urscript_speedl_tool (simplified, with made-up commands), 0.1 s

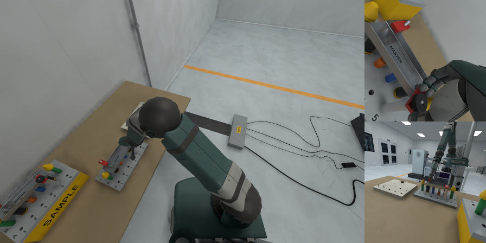R -317 753 367, 6 97 24, -97 0 26, 40, tips 16 20 124, 24 75 125, 6 74 126. Base. Head 0 54. Camera 898, 0 81 59, 100 0 0

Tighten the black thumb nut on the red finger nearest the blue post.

speedl(in_tool([0.000, 0.000, 0.000, 0.00, 0.00, 0.00]), a=5)
rq_move(150)
set_thumb([0.000, 0.000, 0.000])
set_index([0.000, 0.000, 0.000])
set_middle([0.000, 0.000, 0.000])
set_base([0.000, 0.000, 0.00])
set_head([0.00, 0.00])
